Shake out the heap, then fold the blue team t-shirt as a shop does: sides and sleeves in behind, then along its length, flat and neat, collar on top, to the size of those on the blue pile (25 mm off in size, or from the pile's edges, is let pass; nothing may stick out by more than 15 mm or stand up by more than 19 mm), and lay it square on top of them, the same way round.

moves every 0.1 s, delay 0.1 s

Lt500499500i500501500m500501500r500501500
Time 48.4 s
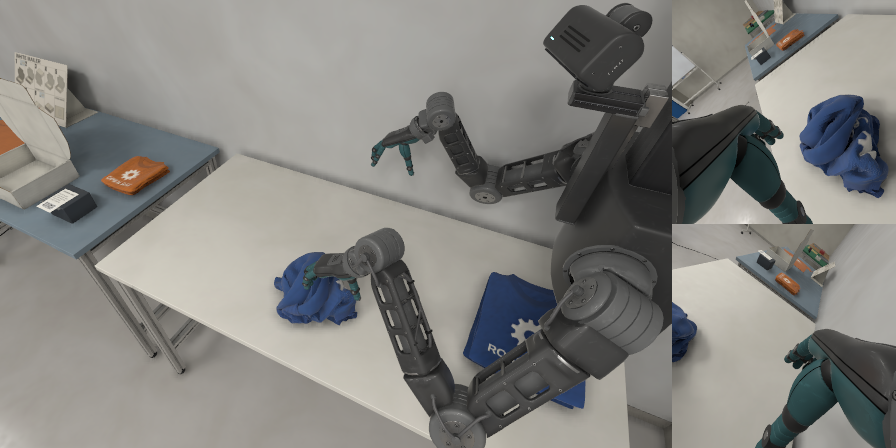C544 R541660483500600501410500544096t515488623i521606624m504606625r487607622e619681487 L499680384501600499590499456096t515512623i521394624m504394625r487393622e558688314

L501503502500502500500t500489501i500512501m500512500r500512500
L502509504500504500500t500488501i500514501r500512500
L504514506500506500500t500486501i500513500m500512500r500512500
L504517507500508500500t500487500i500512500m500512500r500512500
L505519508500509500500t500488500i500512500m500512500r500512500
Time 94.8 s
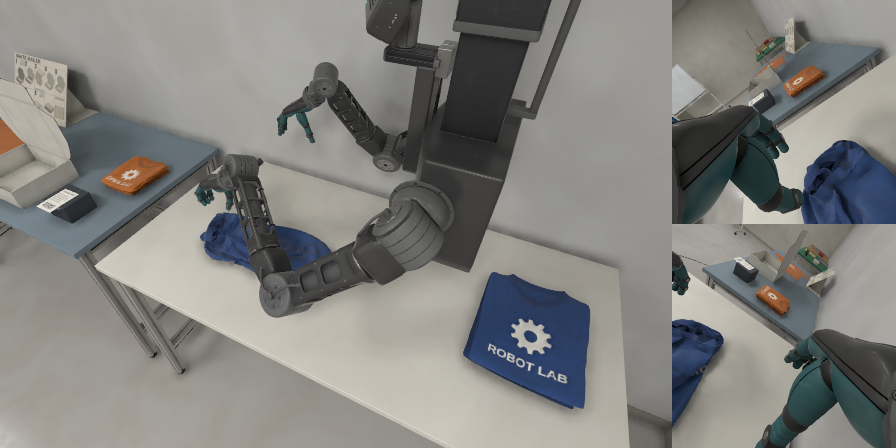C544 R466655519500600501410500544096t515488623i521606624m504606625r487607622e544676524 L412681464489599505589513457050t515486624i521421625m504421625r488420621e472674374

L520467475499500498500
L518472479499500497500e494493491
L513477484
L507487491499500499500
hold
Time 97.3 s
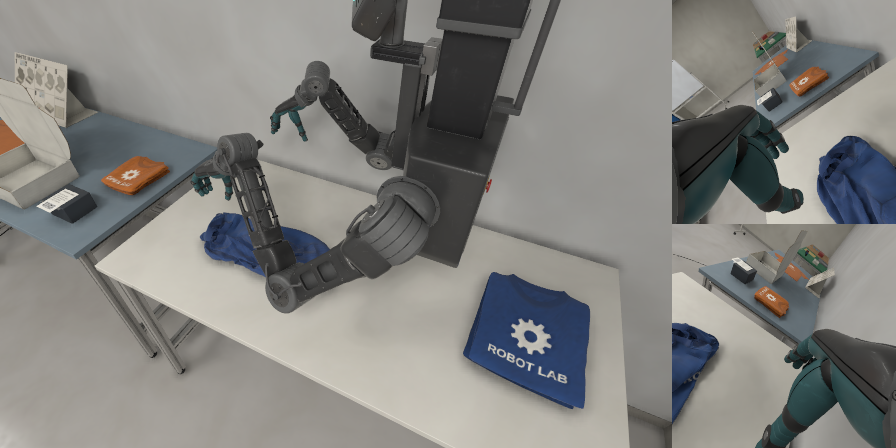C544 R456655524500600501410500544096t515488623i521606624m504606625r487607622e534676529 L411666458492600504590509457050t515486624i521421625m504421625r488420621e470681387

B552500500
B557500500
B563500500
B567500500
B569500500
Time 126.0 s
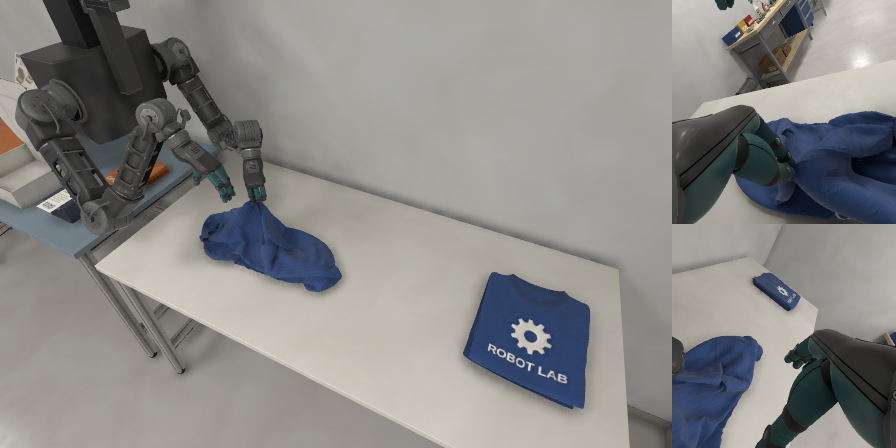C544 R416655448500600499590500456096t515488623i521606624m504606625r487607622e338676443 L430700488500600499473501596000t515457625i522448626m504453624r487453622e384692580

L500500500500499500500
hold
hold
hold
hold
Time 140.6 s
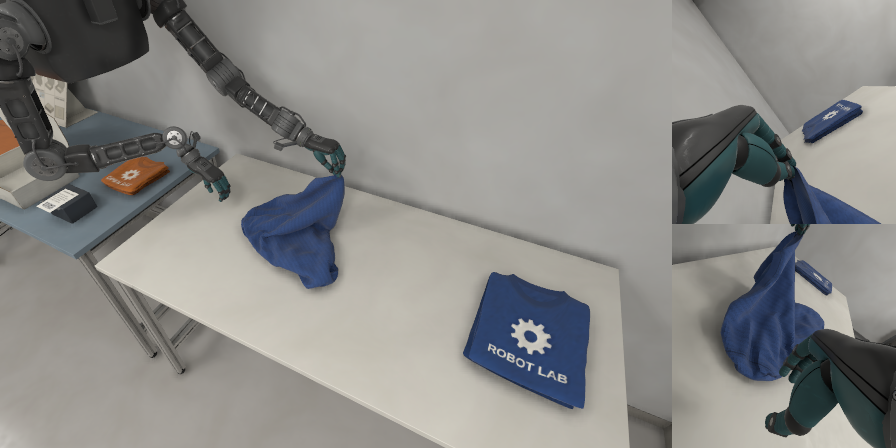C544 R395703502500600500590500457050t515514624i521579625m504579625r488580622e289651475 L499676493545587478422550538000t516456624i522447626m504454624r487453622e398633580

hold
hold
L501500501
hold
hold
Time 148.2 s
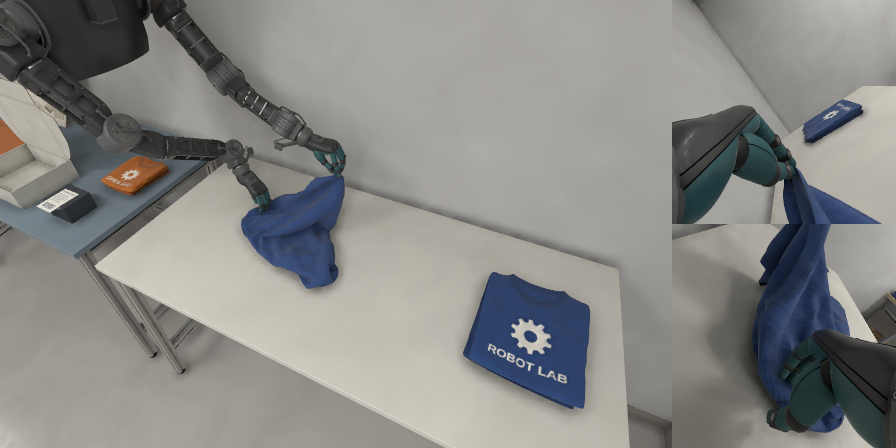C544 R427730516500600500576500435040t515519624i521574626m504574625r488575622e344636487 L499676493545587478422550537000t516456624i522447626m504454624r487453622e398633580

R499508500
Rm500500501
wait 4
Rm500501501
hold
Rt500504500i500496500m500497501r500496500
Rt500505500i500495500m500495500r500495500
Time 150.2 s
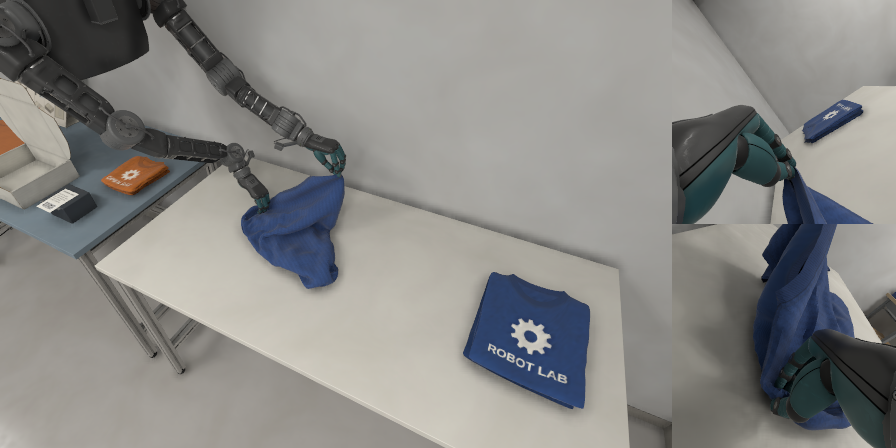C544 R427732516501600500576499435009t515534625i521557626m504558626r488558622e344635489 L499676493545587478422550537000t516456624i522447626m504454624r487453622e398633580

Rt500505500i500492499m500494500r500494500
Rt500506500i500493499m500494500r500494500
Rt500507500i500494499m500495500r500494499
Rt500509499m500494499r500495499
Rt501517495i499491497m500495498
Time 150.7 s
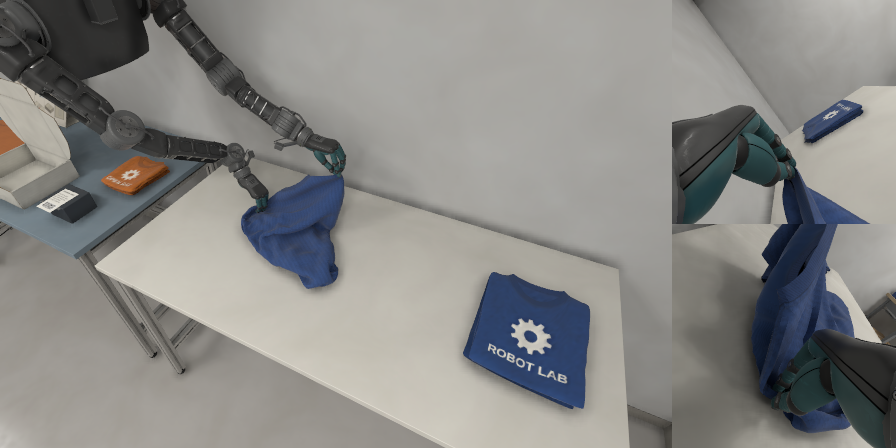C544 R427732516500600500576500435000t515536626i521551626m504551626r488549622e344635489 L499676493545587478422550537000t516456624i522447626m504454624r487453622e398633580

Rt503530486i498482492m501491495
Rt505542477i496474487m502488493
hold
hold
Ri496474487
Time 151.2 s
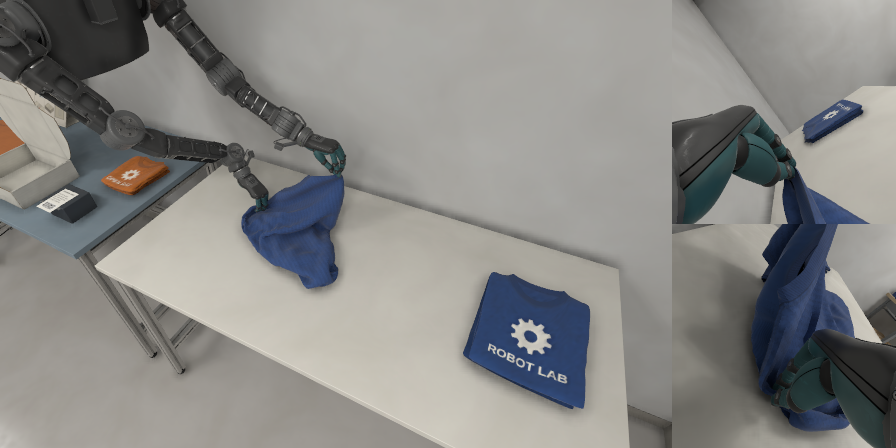C544 R427732516500600500576500435000t518539625i522552626m509551626r488547621e344635489 L499676493545587478422550537000t516456624i522447626m504454624r487453622e398633580

hold
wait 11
R498494497500499500500
R498483494500498500500
R498473491500497500500
R499467490500497500500e496499464
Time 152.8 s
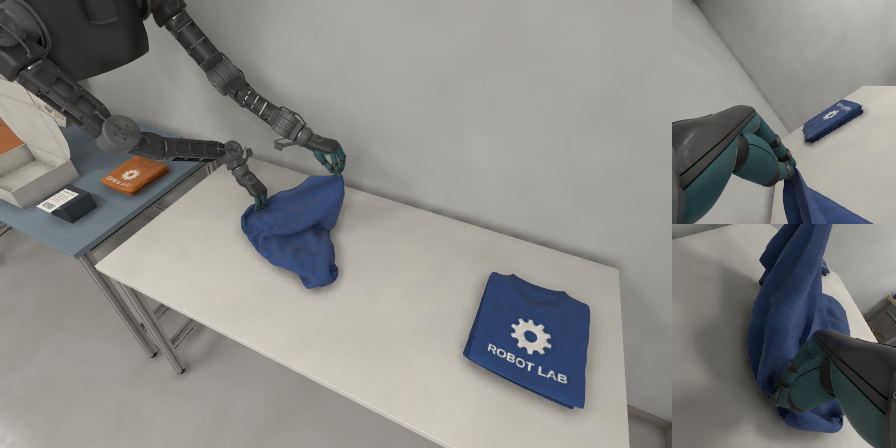C544 R426726514500600500578500437000t517539625i522552626m508551626r488547621e342637480 L499676493545587478422550537000t516456624i522447626m504454624r487453622e398633580

R500465490500497500500
R500465490500497501500
R499470491500497501500
R499476493500497500500
R500487496
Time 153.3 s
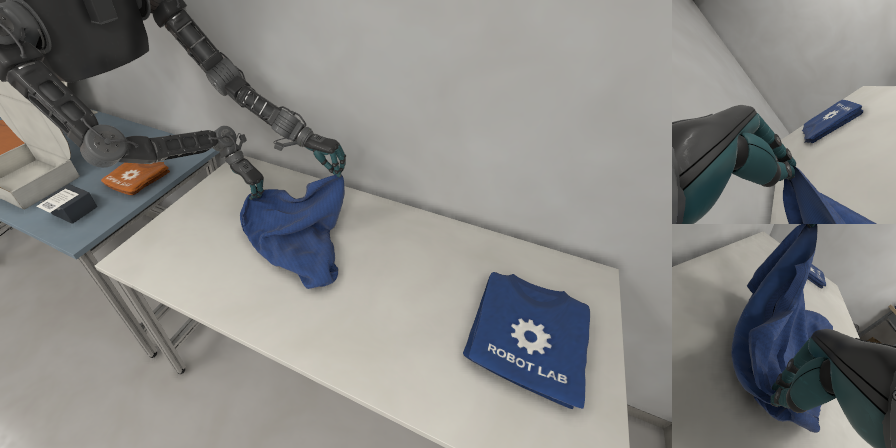C544 R426709509500600500581500441000t517539625i522552626m508551626r488547621e340635466 L499676493545587478422550537000t516456624i522447626m504454624r487453622e398633580

R500496499
hold
hold
hold
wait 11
R502489486499498498500 L500495500500500499500
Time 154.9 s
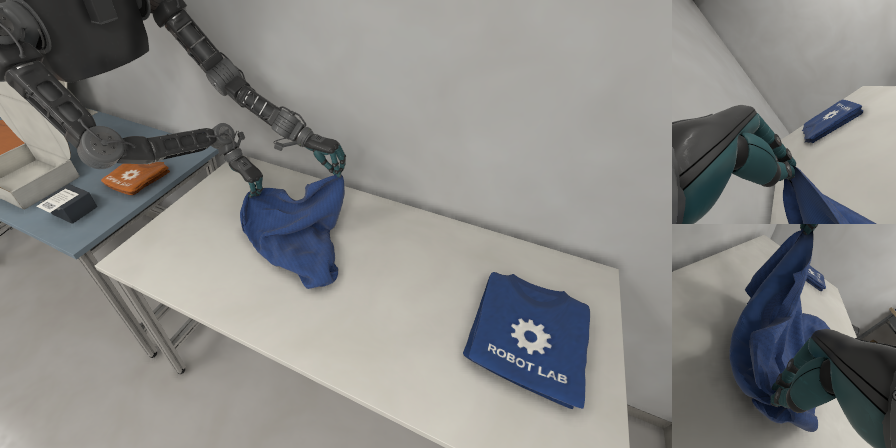C544 R426708509500600500581500442000t517539625i522552626m508551626r488547621e340635465 L499676493545587478422550537000t516456624i522447626m504454624r487453622e398633580

R503479471498497496500e495493470 L500489500
R504475462497497495500e493490464 L501486499
R504475465497496495500 L501485499499500499500
R504475467497496495500 L501483500
R503475465497496495500 L501482500500500499500
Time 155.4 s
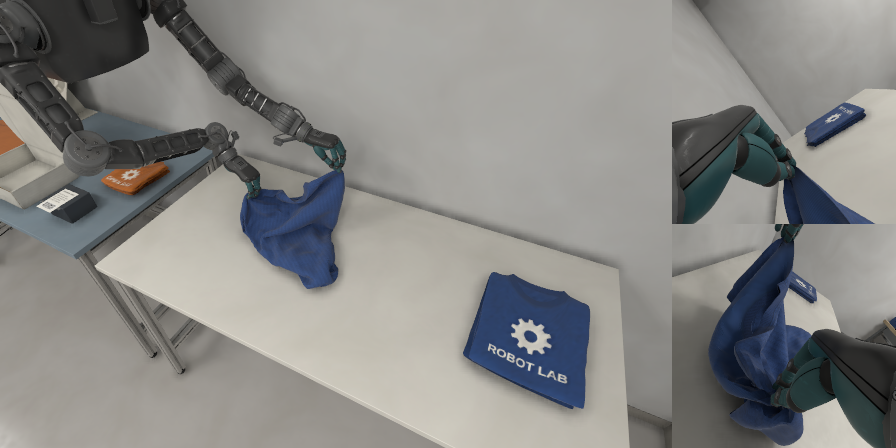C544 R428698496507600496584492446000t517539625i522552626m508551626r488547621e337632452 L499670493546586478423551537000t516456624i522447626m504454624r487453622e398633582

R504475465497496495500 L502480500500500498500
R505475465497496495500e490485472 L501479500
R504476466497496495500e490483473 L501478499499500499500
R504475465496496495500 L501477499499500498500
R503475465497496495500 L501476499
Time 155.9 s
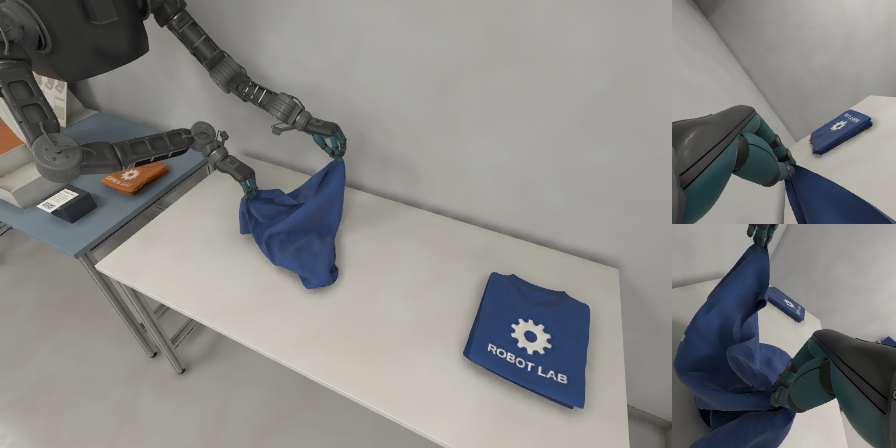C544 R431683475517598491586480454000t517539625i522552626m508551626r488547621e330623434 L500659493548585477424553537000t516456624i522447626m504454624r487453622e400632584

R504475467497497495500 L501475500499500499500e509494507
R506477473497498496500 L502473499499500498500e511493507
R509478480498499496500 L502473500499500498500
R510476481498500496500 L501473499499500498500
R512473479498500496500e500487490 L501473499
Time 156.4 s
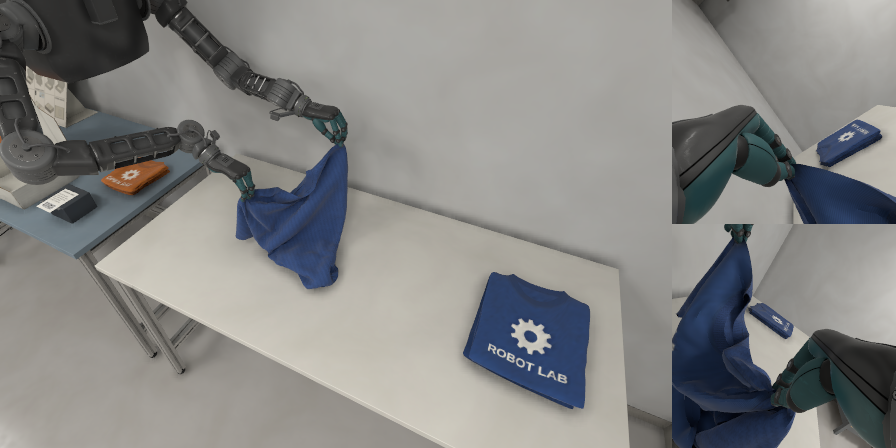C544 R434672462525596488587472458000t517539625i522552626m508551626r488547621e326617426 L500646493551583476425556536000t516456624i522447626m504454624r487453622e404630586

R514469477498500495500e500484489 L502473499499501498500
R514466474497500494500 L502472499
R515463472497500494500 L501473500499500498500
R517461470497500494500 L501474500
R518459469497500494500 L502475500499500498500
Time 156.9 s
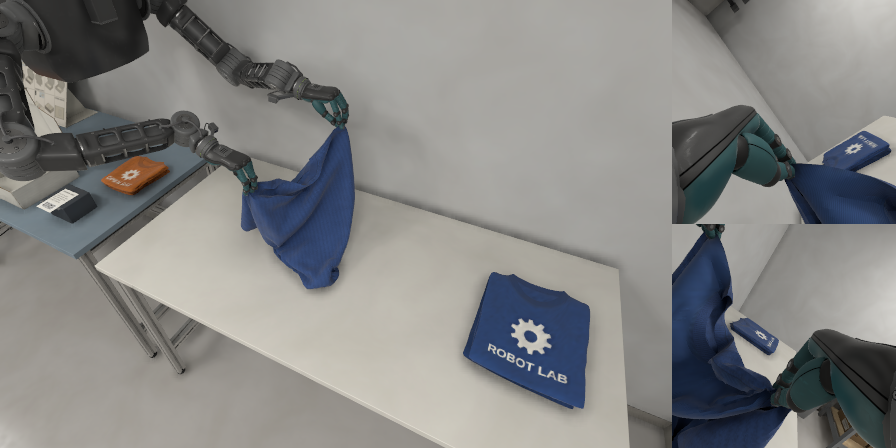C544 R442653447535592483583461460000t517539625i522552626m508551626r488547621e326609420 L501631492553581474427559535000t516456624i522447626m504454624r487453622e407626586

R518458468496500493500e501481490 L502474499
R518457468496500493500 L501476499499500498500
R517458467497500493500 L501476499
R517458469497500493500 L501477500
R517460469497500493500 L501478500500500499500
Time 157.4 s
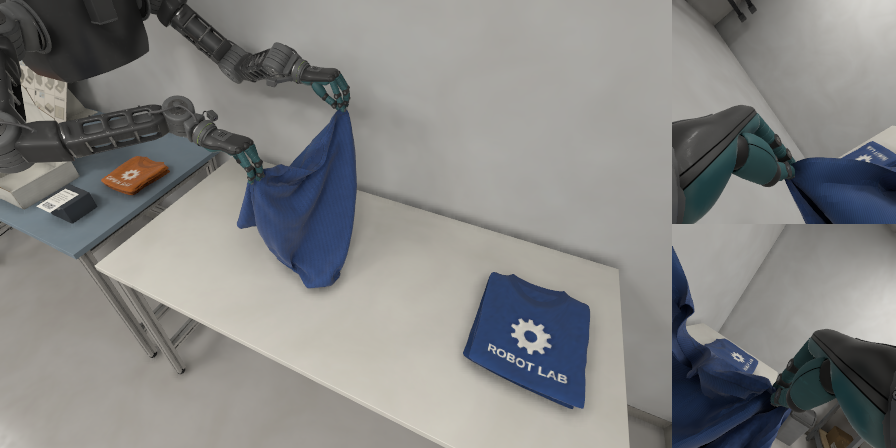C544 R452630430546586478578449463000t517540625i522552626m508551626r488547621e326600416 L502617492555579473429561534000t516456624i522447626m504454624r487453622e410623585

R517462471497500494500e505484496 L501480500499500498500
R515465473497500494500 L501481499
R514467475497500494500 L501483499499500499500
R512471478497500495500 L501484499
R511475481498500496500 L501486500500500499500e505493501
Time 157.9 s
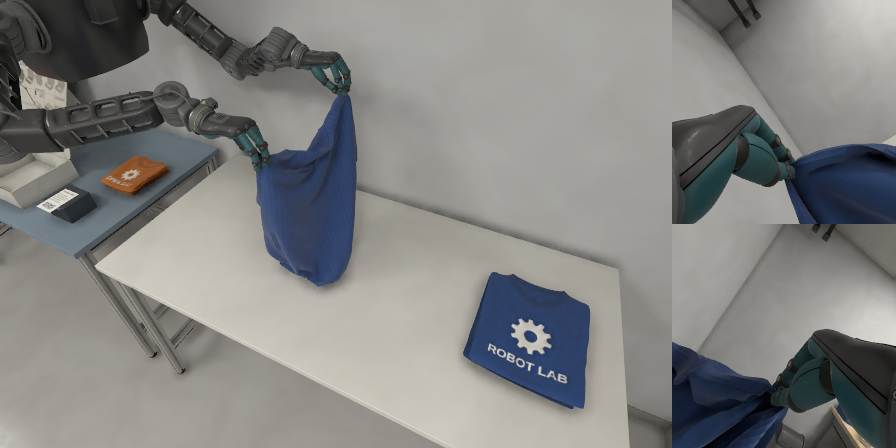C544 R461611415555579474571439466000t517540625i522552626m508551626r488547621e329593415 L503607491557577472430563533000t516456624i522447626m504454624r487453622e412620584

R509479484499500497500 L501488500500500499500
R505487491499501498500 L500493500
hold
hold
hold
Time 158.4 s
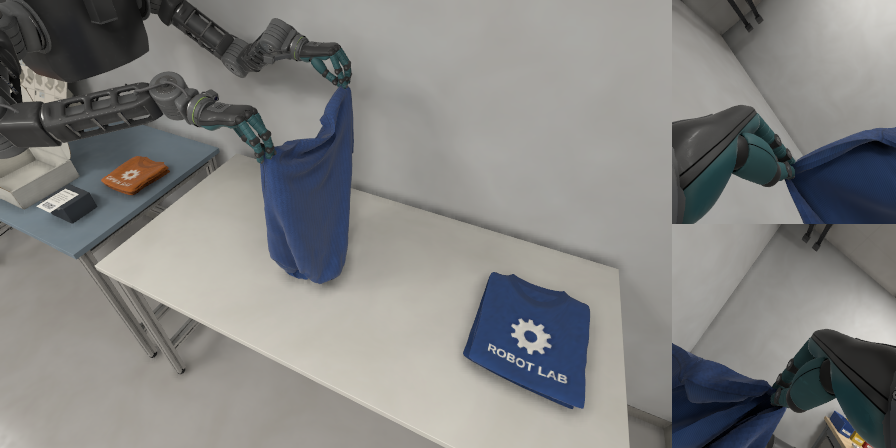C544 R464603410558577472569436466000t517540625i522552626m508551626r488547621e330591415 L503603491557577472431564533000t516456624i522447626m504454624r487453622e413618584

hold
hold
hold
R501500500
hold
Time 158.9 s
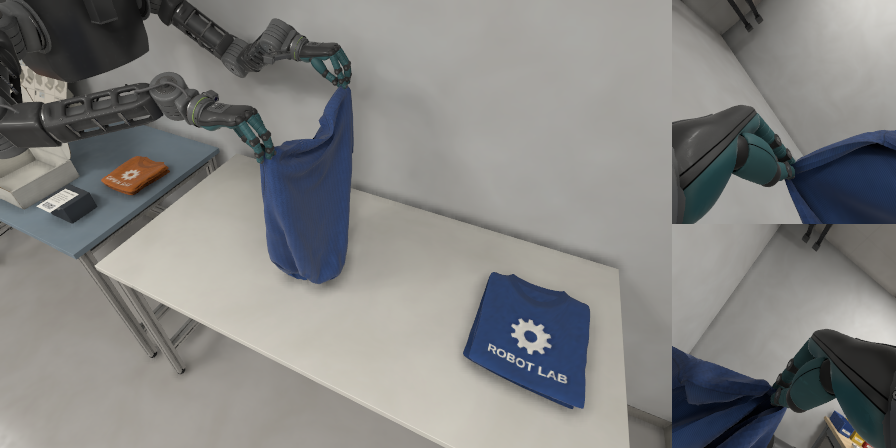C544 R464603410558577472569436466000t517540625i522552626m508551626r488547621e330591415 L503603491557577472431564533000t516456624i522447626m504454624r487453622e413618584

hold
hold
R500500500
hold
hold
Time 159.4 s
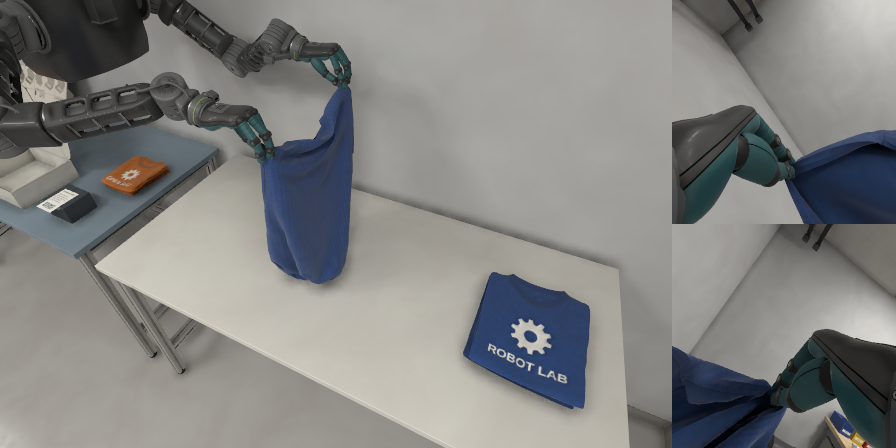C544 R464603410558577472569436466000t517540625i522552626m508551626r488547621e330592415 L503603491557577472431564533000t516456624i522447626m504454624r487453622e413618584

hold
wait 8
R500499500 L500499500
R500496500 L500496500
R500491500e499489499 L500490500e500491501
R500484500e499481499 L501484500e500484501
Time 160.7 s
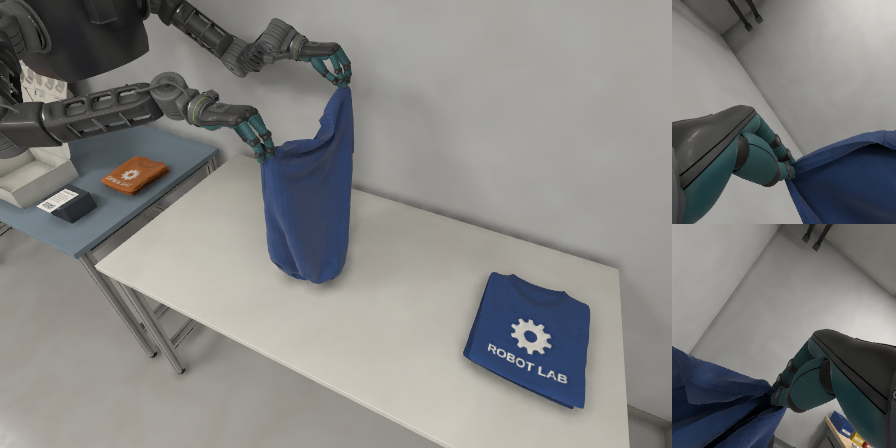C544 R464602410558577472569436466000t517540625i522552626m508551626r488547621e330590415 L503602491557577472431564533000t516456624i522447626m504454624r487453622e414617584

R500478500e499478499 L501478500e500479501
R500474500e500478500 L500475500e501478500
R500474500e500477500 L500474500e501478500
R501478500e500479500 L500479500e500480500
R500481500e500480500 L500481500e499481500
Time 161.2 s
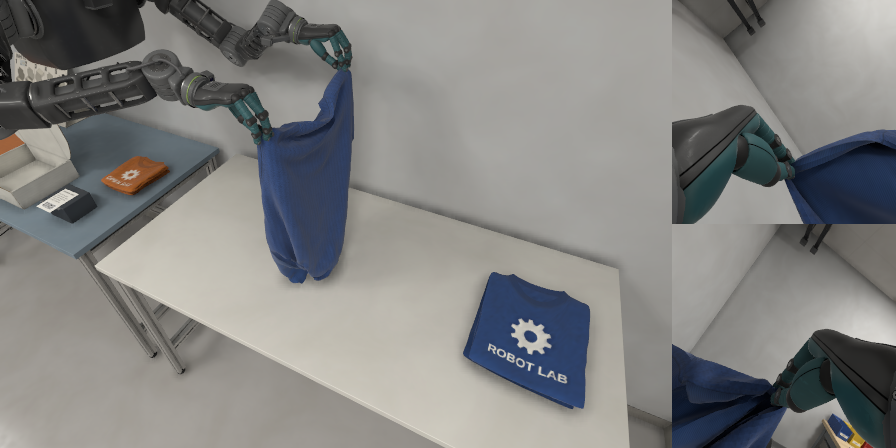C544 R464591410558577472569436466000t517540625i522552626m508551626r488547621e331580414 L503591491558577472431564533000t516456624i522447626m504454624r487453622e414607584

R500480500e500480500 L500480500e499480500
R500478500e499479500 L500479500e500479501
R500479500e500479500 L500479501e500479501
R500479500e500479500 L500479501e500479501
R500479500e500479500 L500479500e500479500
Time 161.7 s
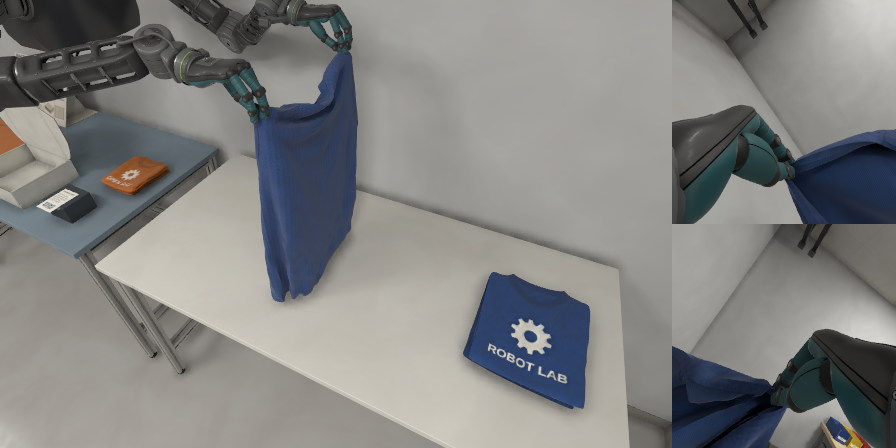C544 R464579410558577472569436466000t517540625i522552626m508551626r488547621e331567414 L503579491558577472431564533000t516456624i522447626m504454624r487453622e414594584

R500479500e500479500 L500479500e500479500
R500479500e500479500 L500479500e500479500
R500479500e500479500 L500479500e500479500
R500480500e500479500 L500480500e500480500
R500482500e499481500 L500482500e499481500
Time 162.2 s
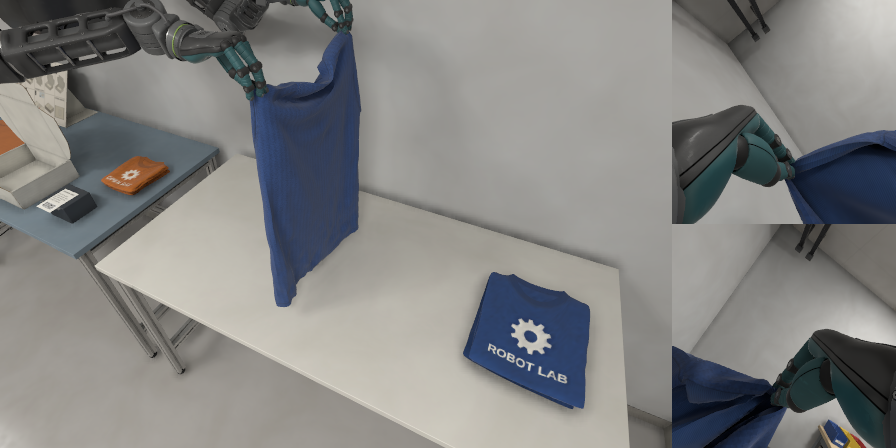C544 R464568410558577472569436466000t517540625i522552626m508551626r488547621e331556414 L503568491557577472431564533000t516456624i522447626m504454624r487453622e414583584

R500486500e499483500 L500486500e498482501
R500492500 L500492500e499489501
hold
hold
hold
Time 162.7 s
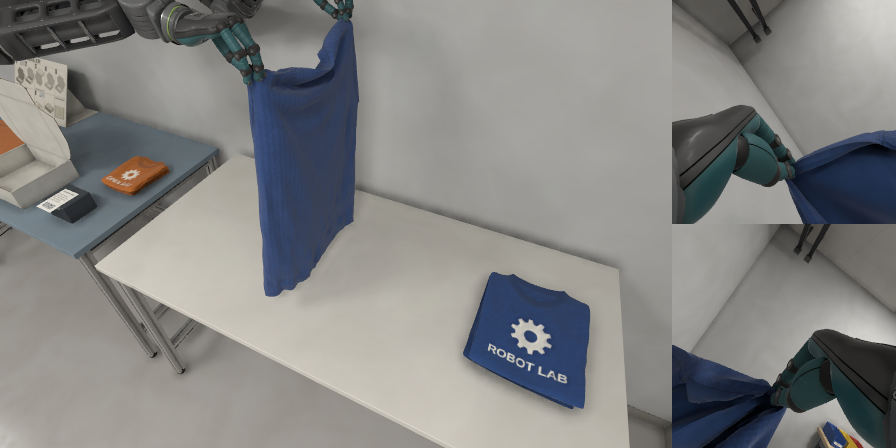C544 R464564410558577472569436466000t517540625i522552626m508551626r488547621e330551415 L503564491557577472431564533000t516456624i522447626m504454624r487453622e413578584

hold
hold
hold
hold
hold
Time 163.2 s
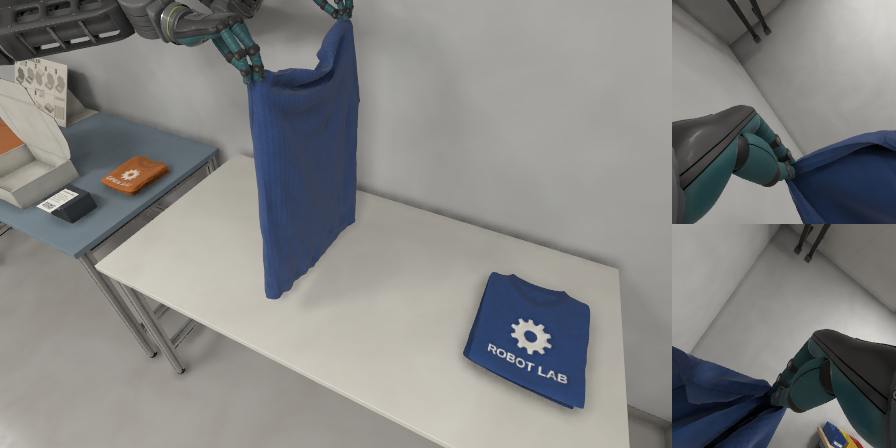C544 R464563410558577472569436466000t517540625i522552626m508551626r488547621e330551415 L503563491557577472431564533000t516456624i522447626m504454624r487453622e414578584

hold
hold
hold
hold
hold
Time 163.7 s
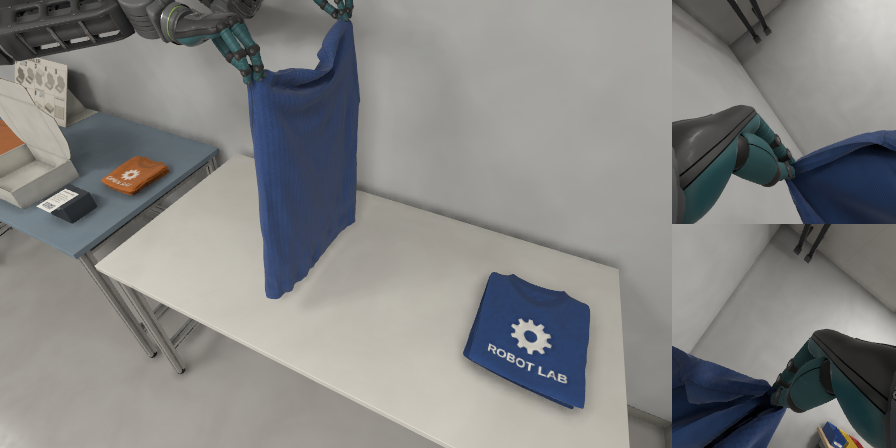C544 R464563410558577472569436466000t517540625i522552626m508551626r488547621e330551415 L503563491557577472431564533000t516456624i522447626m504454624r487453622e414578584

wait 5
R499500497
R498500495
R496500492
R495500491
R495500490
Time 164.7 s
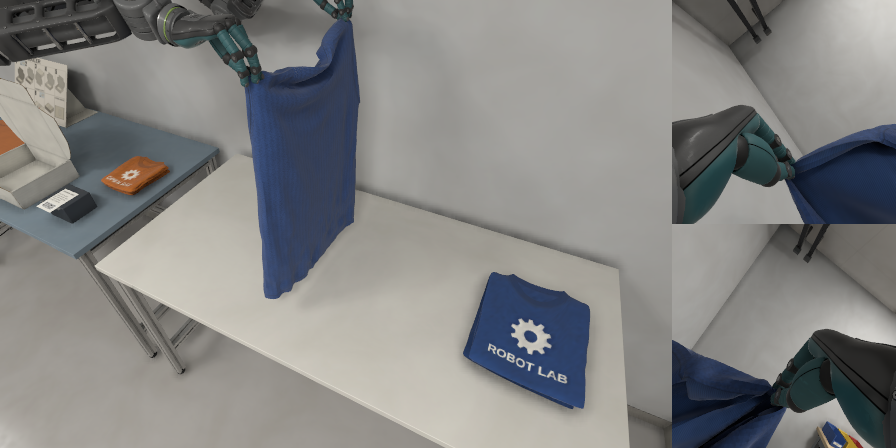C544 R463563407558577472569436466000t517540625i522552626m508551626r488547621e329551414 L503563491557577472431564533000t516456624i522447626m504454624r487453622e414578584

R496499490
R496499492
R497500493
R498500496
R499500498
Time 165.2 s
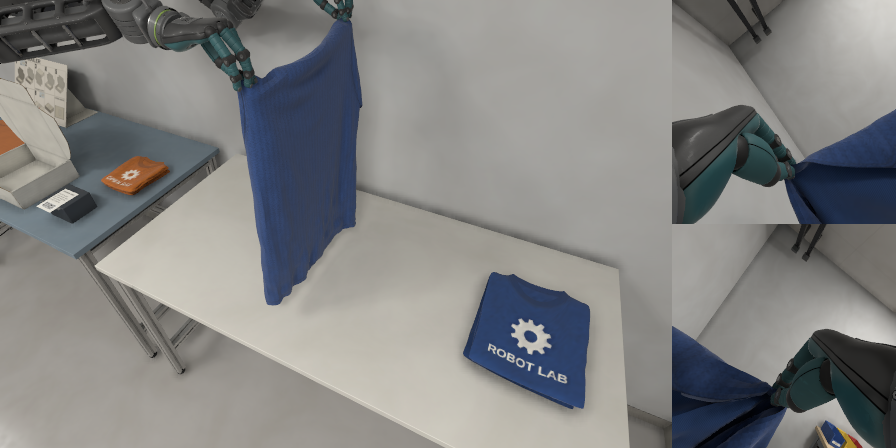C544 R461563404558577472569436466000t517540625i522552626m508551626r488547621e326551413 L503563491557577472431564533000t516456624i522447626m504454624r487453622e414578584

hold
hold
hold
hold
hold
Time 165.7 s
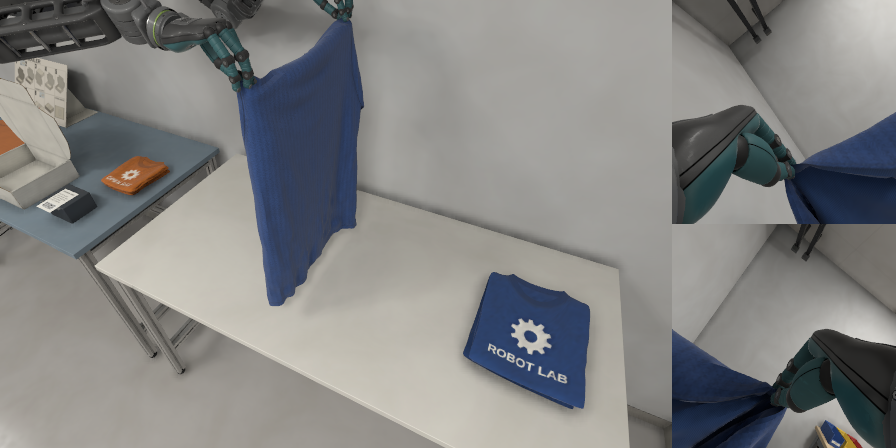C544 R461563403558577472569436466000t517540625i522552626m508551626r488547621e326551413 L503563491557577472431564533000t516456624i522447626m504454624r487453622e414578584

hold
hold
hold
hold
hold
